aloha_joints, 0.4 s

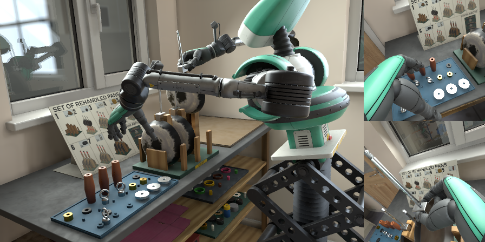R joints 145 53 -110 128 71 -28 123, 469 37 374, 3 88 -47, 100 -2 1, 8, tips 16 30 124, 16 61 125, 7 45 62, -10 43 56, -22 42 51. L joints 91 126 -73 111 130 -65 -10, 338 483 232, 0 -43 -91, -100 0 1, 96, tips 15 12 123, 21 -106 124, 4 -106 125, -13 -107 122, -28 -104 102. Torso joints 177. Base. Camera -275 1145 490, 55 -80 -25, -83 -56 -6
[1.597, 2.204, -1.266, 1.941, 2.274, -1.132, -0.181, 1.00, 0.015, 0.012, 0.123, 0.021, -0.106, 0.124, 0.004, -0.106, 0.125, -0.013, -0.107, 0.122, -0.028, -0.104, 0.102, 2.525, 0.933, -1.922, 2.241, 1.247, -0.492, 2.150, 0.08, 0.016, 0.030, 0.124, 0.016, 0.061, 0.125, 0.007, 0.045, 0.062, -0.010, 0.043, 0.056, -0.022, 0.042, 0.051, 0.177, 0.000, 0.000, 0.000]

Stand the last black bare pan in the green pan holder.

[1.596, 2.203, -1.268, 1.940, 2.273, -1.131, -0.182, 1.00, 0.015, 0.012, 0.123, 0.021, -0.106, 0.124, 0.004, -0.106, 0.125, -0.013, -0.107, 0.122, -0.028, -0.104, 0.102, 2.517, 0.989, -2.015, 2.298, 1.232, -0.540, 2.012, 0.00, 0.020, 0.059, 0.112, 0.021, 0.031, 0.112, 0.007, 0.045, 0.062, -0.010, 0.043, 0.055, -0.021, 0.041, 0.051, 0.178, 0.000, 0.000, 0.000]
